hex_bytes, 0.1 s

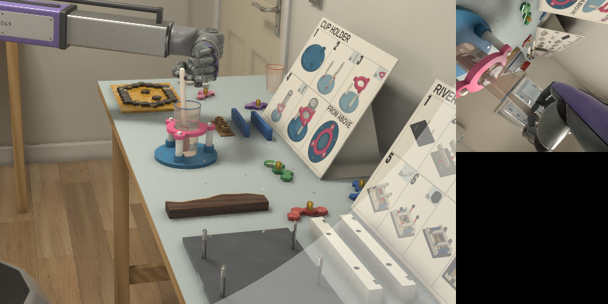R -85 470 1608, -70 2 -71, 71 0 -70, 0, tips 18 37 104, 19 58 104, 7 33 70, -8 29 64, -17 31 56. Base. Camera 659, 2 37 93, 100 -4 0

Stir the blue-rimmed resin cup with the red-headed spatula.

806869811800800800FFF800800800800800800800800800800800800800800800800800800
